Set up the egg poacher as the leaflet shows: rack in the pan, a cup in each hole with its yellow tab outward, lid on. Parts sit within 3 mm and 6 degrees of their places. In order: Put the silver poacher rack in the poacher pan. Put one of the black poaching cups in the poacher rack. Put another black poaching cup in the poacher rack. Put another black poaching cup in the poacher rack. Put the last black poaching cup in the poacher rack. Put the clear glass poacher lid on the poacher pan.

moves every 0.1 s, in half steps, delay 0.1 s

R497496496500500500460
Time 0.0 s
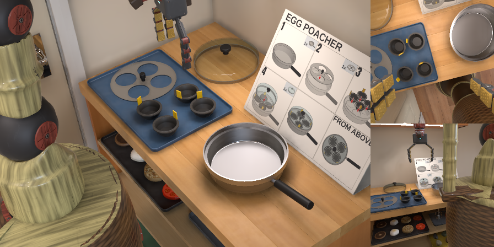C540 R473710563500600499536499407132e429573495

R493506509500500500460
R483520526500500500460
R471538552
R462552574502500500460
R455562583502500500460
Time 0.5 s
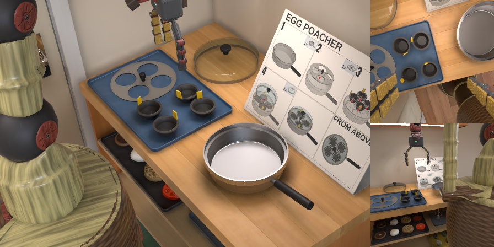C540 R470716570500600499536499407120e431576501

R453566585502500500460
R453564585502500500460
R455564585504500499460
R455562585504500501460
R453564585504500501460
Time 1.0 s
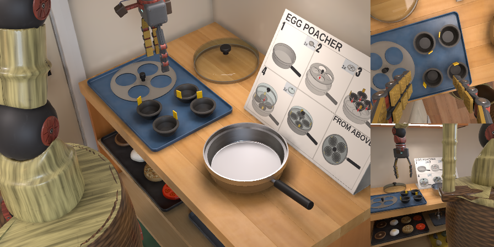C540 R459733593500600499536498407075e431588522

R453564587504500499462
R453564587
R454560589
R454556589
R458548580502498502500
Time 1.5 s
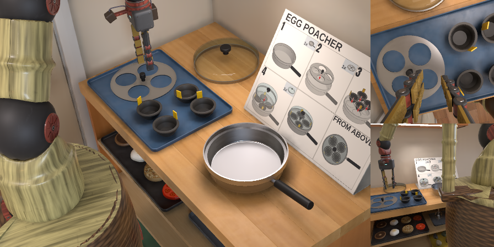C540 R447750616501600499536499407032e429605541

R466536563
R479520539
R490504515
hold
hold
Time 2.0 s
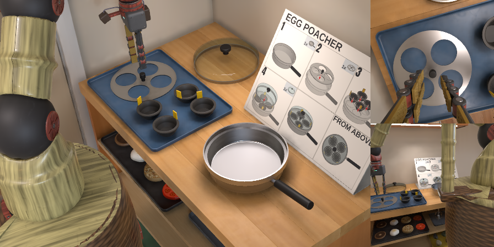C540 R441757628500600499537499407032e426616551

hold
hold
hold
R497494496
hold
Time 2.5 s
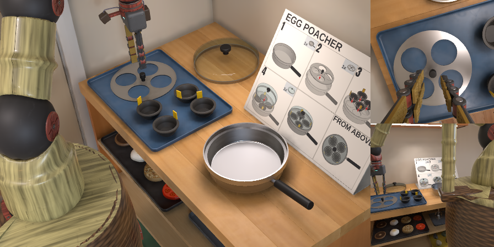C540 R441757628500600500537500407032e426616551

hold
hold
R499498496
R501508496
R501522496
R501542496
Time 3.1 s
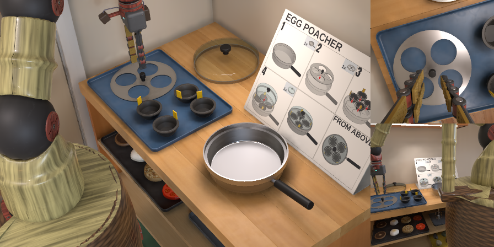C540 R441758627500600500537500407032e426616551

R500552498
R500548498
R498534498502500500468
R497518496
R497508496
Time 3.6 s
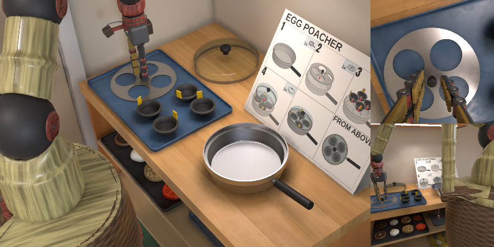C540 R442769627500600499537500407032e427624555

hold
hold
hold
hold
hold
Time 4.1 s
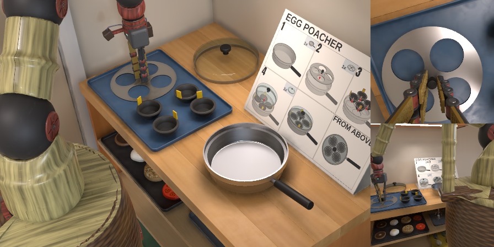C540 R441771627500600500537500407016e427625555

R499492496
R499474496
R499448496
R503414492
R511398478
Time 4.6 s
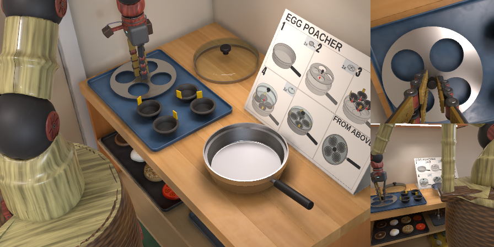C540 R442767627500600500537500407016e426622554

R532412453
R551442426
R564474410
R568490406
R568498404
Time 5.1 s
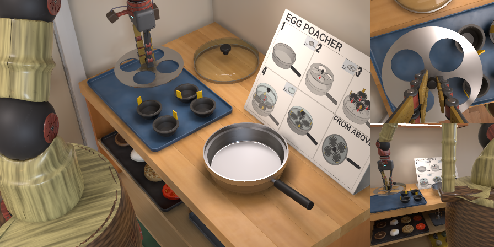C540 R451750614500600501537501407016e430606541

R566498404
R566498404
R568500404
R568498404
R568498404
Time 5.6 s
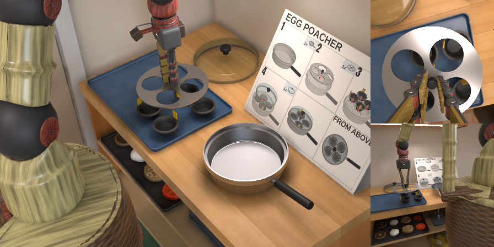C540 R468751591499600501537501407016e440599530

R568500404
R568500404
R568498404
R568498404
R568498404
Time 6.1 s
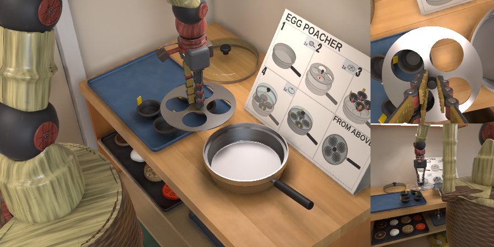C540 R485752567499600501537501407016e450596518

R568500404
R568500404
R566498404
R564498408497500496500
R559498417
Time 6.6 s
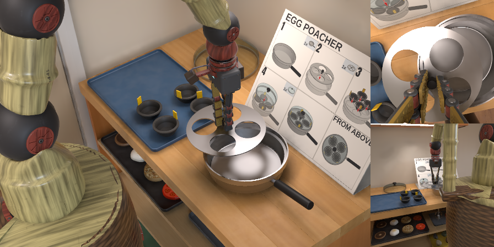C540 R502752543499600501537501407016e460594505

R544498439
R527498462
R512496482
hold
R500496498500500500500
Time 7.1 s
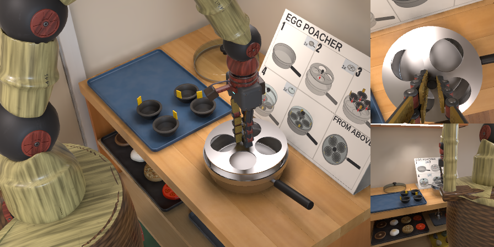C540 R512753530500600500537500407016e465594499

hold
R500496498
R500502498
R496516501
R496526501500502502500
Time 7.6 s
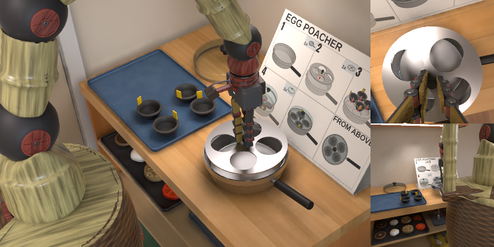C540 R512753530500600500537500407016e465595499

R498524500
R498520498
R497518496
R497514496502500500514
hold
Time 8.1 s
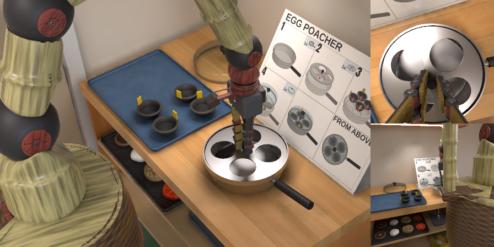C540 R512760530499600500536500407016e468599501

hold
hold
R500498498
hold
hold
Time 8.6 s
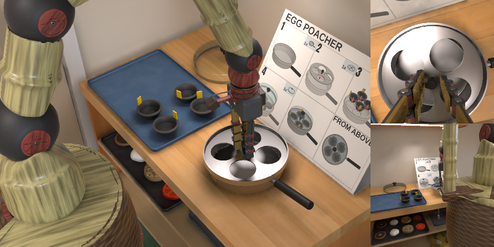C540 R512761530499600500536501407030e469600501

hold
hold
R497476496
R496454503
R487440526500502498500
R473446550500504500488
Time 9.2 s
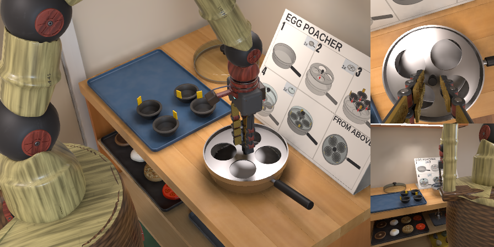C540 R512755531499600501536501407030e467597500

R462468578500504500500
R458492593500504500500
R455508599500506500500
R455508599502506502500
R454506595502506502500
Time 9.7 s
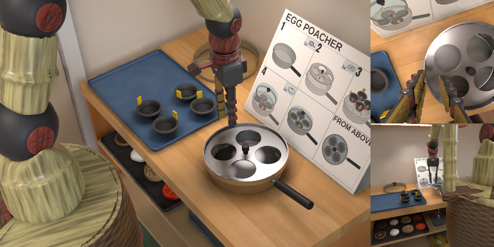C540 R502751553500600499531499405023e459596509

R454504595502506500500
R453504597502506500500
R453504599502506500500
R455506597502506502500
R456506593502506502500
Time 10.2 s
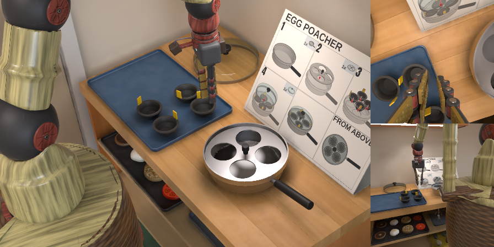C540 R491754578500600499526499404018e453601523

R464504576
R473502554502504500500
R485498526
hold
hold
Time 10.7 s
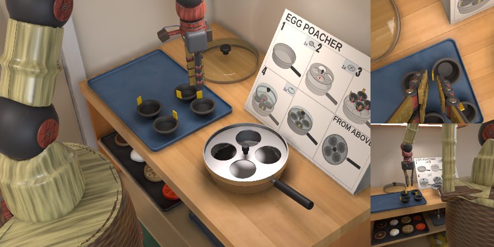C540 R484755593500600499523499403018e449606533

hold
hold
R500512498502498500500
R499528496
R499538494500498500500
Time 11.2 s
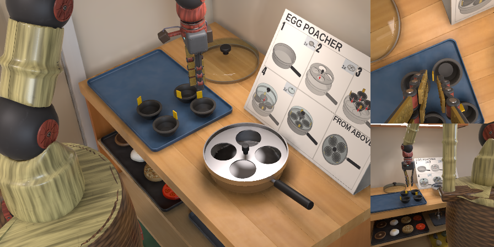C540 R484757593500600500524500403018e449607533

R501532496500500500482
R499520496
R499510496
hold
hold
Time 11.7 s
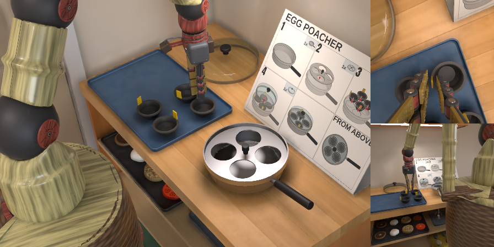C540 R484764592500600500524500403013e451611535

hold
hold
hold
R498492498
R498472498
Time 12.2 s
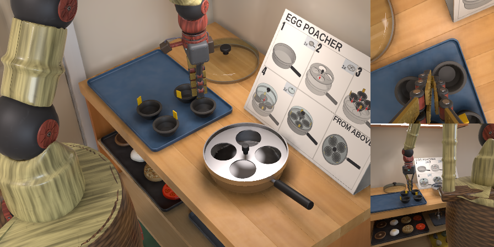C540 R484764592500600500524500403002e451612535

R499448496
R501416494500504500500
R506402485500510500500
R527410462500518500500
R547438433498522502500
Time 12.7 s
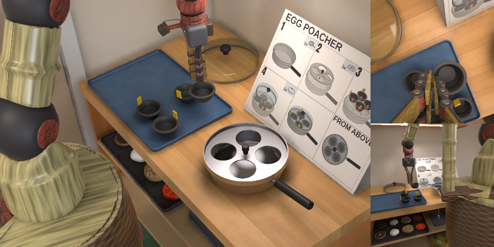C540 R485747591501600501520501402002e448602529

R565468416498524502500
R570490410498524500500
R570502408498526498500
R568504408498526498500
R570502408500524498500
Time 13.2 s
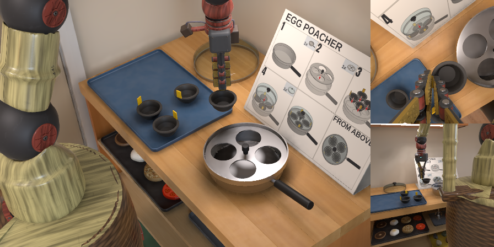C540 R502742570499600500498500400002e454596516

R566504410500522498500
R556504424500520498500
R541502444498516498500
R522498471
hold
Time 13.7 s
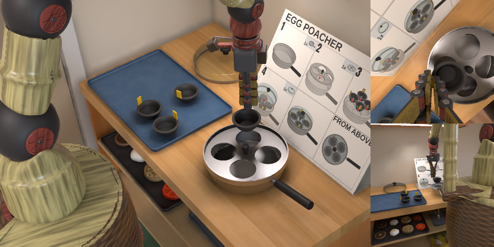C540 R516744552500600500481500402002e462595507

R498496498
hold
Re515502510
hold
hold
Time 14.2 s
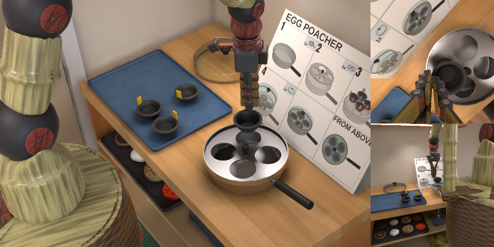C540 R516743552500600500481500402002e462595507

hold
R498516498
R498538498
R498562498500500502500
R500568498
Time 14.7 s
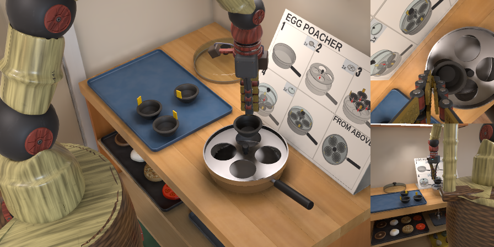C540 R516749552500600500481500402002e464597509

R499556496
R499532496502500498512
R498510498
hold
hold
